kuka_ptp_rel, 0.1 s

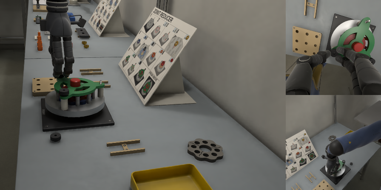R joints -1 133 17 136 -65 38 -112, 469 -405 119, 0 0 -100, -11 -99 0, 14, tips 0 -19 176, 15 18 178, -15 17 178. Torso joints 410. Base. Camera 140 -1259 450, 56 72 -41, 81 -58 8

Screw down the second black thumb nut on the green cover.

PTP_REL {A1 -0.18, A2 -0.14, A3 0.15, A4 -0.15, A5 -0.21, A6 0.05, A7 9.96}
GRIP(0.1)
